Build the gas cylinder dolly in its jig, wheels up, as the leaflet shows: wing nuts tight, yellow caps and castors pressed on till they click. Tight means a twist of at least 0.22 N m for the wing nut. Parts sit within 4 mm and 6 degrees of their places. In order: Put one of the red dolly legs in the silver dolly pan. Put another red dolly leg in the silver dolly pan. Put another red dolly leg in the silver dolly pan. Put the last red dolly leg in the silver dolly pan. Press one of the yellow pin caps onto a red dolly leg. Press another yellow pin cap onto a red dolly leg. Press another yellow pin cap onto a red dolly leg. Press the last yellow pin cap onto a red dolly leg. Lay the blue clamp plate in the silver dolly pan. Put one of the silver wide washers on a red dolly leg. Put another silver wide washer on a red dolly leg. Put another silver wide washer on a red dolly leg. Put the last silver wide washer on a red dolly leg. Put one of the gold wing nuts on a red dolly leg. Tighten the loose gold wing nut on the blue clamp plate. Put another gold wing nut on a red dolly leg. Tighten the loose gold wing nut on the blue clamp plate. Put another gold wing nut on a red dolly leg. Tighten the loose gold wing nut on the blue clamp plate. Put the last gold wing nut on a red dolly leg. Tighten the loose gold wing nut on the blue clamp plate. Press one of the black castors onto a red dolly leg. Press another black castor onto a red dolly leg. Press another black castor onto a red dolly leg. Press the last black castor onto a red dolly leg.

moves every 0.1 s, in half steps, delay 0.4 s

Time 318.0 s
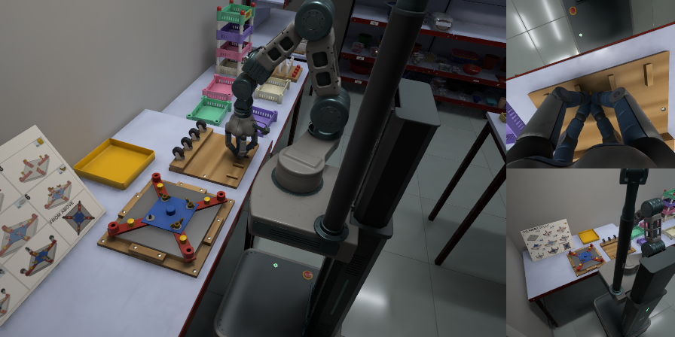C539 R507678494500600500401500483003t500487656i513500657m500509658r490500657e549555482

hold
hold
hold
R501500503
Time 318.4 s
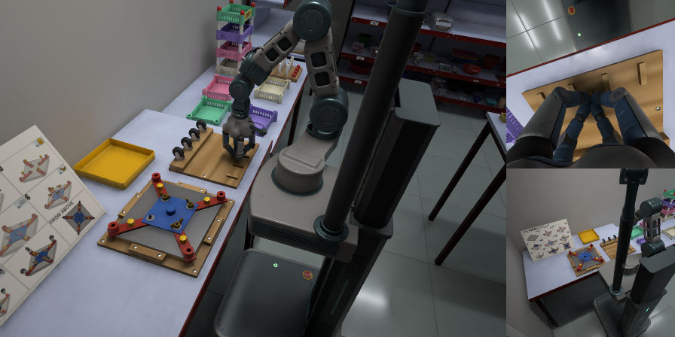C539 R505678492500600500401500483003t500487656i513500657m500508658r490500657e548555481

hold
hold
hold
Rt500502499i496500498m500494497r504500498
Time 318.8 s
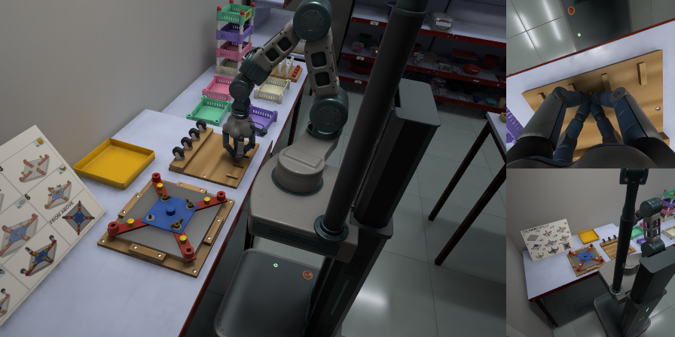C539 R505678492500600500401500483003t500487657i513500657m500508658r490500657e548555481

Rt500499500i501500500m500499500r501500500
R500502500t500498500i502500500m500502500r498500500
Rt500496500i504500500m500505500r495500500
Rt500489500i510500500m500516499r487500500
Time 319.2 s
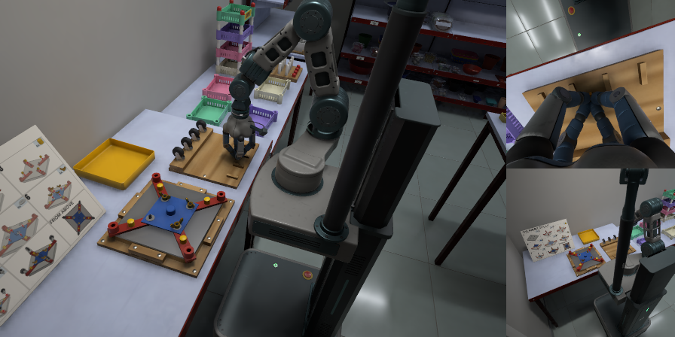C539 R505678493500600500401500483003t500487657i513500657m500508658r490500657e548555481

Rt500489501i511500500m500518499r486500501
Rt500495501i506500500m500513499r490500501
Rm500505499r496500500
Ri499500500m500499500
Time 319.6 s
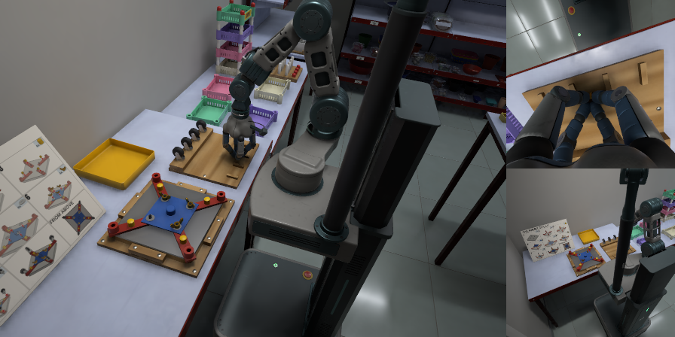C539 R505678493500600500401500483008t500483657i517500657m500511658r488500657e548555481

hold
R500502500
R500508500
R500512500
R500514500
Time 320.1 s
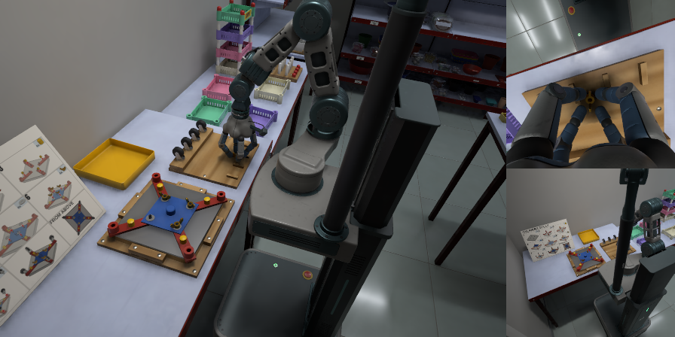C539 R505678493500600500401500483029t500476658i524500657m500524657r477500657e547555482

R500510500
hold
hold
Rt500505500i496500500m500495500r504500500
